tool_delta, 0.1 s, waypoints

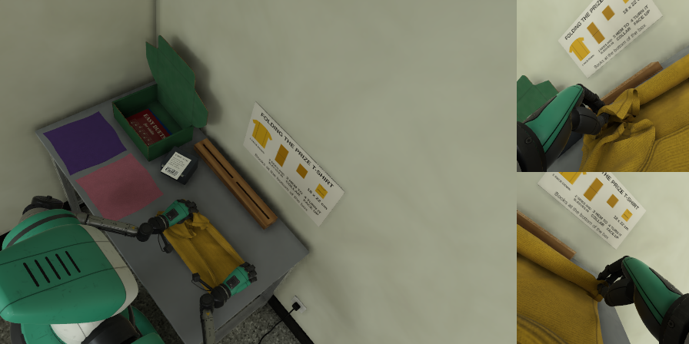R 253 1494 537, 53 70 47, 51 -71 48, 0, tips 18 49 120, 24 60 126, 4 55 124, -13 52 121, -28 54 109. L 29 1487 753, 50 73 46, -55 68 -49, 0, tips 17 -47 121, 19 -62 127, 3 -59 126, -13 -52 122, -27 -54 110. Base. Camera 1534, 16 82 54, 98 -19 0

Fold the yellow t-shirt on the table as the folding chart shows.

R500472495487498501501t501519489i496480492m500496497l500500500 L499520499509501502500t503478488i500523492m501511495r500499500l500499500 B500501500
